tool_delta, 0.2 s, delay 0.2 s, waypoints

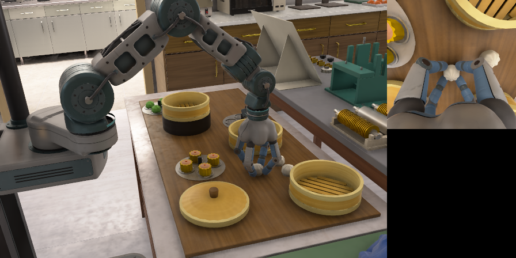R 154 562 938, 0 100 0, 85 0 -53, 32, tips 0 -25 157, 25 0 158, 0 26 158, -26 0 157. Base. Camera 1306, -2 42 91, 100 5 0

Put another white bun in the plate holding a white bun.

R505497481500499500485t500504498i491500496m500492497r507500497 B500500500
